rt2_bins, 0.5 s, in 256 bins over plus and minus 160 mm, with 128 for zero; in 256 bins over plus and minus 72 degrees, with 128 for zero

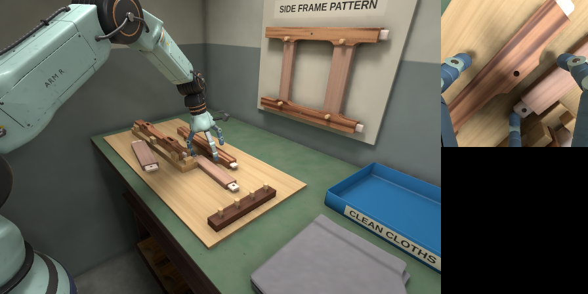R 582 133 47, 13 -19 -97, -99 -9 -12, 120, tips 0 -68 146, 58 34 147, -58 34 147. Base. Camera 24 -461 467, 64 62 -45, 69 -72 -1

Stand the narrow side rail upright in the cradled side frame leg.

0 124 109 128 128 128 128 41 128 128 128 128 128 128 128 128 128 128 128 128
